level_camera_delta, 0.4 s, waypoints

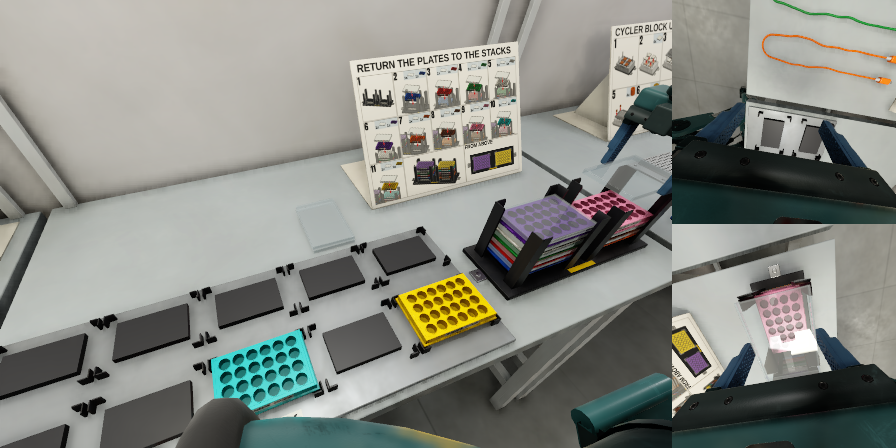R 502 292 443, 0 100 0, 36 0 -93, 85. L -495 279 30, -1 100 -2, -31 2 95, 104. Base. Head -18 43. Camera 442, 0 68 73, 100 0 0

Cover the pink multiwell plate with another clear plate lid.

R500521500500501500491
